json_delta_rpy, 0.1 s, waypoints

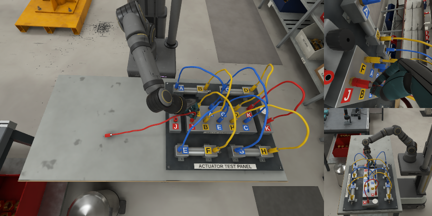R 508 237 922, 38 48 -79, -79 62 0, 0, tips 11 37 103, 14 47 105, 5 38 53. Base. Camera 753 80 1482, -45 4 -89, -2 100 5

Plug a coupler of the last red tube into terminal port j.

{"arm": {"position": {"x": -0.5, "y": -0.1, "z": 0.2}, "rotation": {"roll": 0.2, "pitch": -0.1, "yaw": 0.2}, "thumb": {"thumb_x": 4.5, "thumb_y": 20.9, "thumb_z": -10.4}, "index": {"index_x": 4.3, "index_y": -23.1, "index_z": -11.4}, "middle": {"middle_x": 0.0, "middle_y": -0.6, "middle_z": 0.1}}, "base": {"forward": 0.3, "left": -0.6, "turn_left": 0.0}}
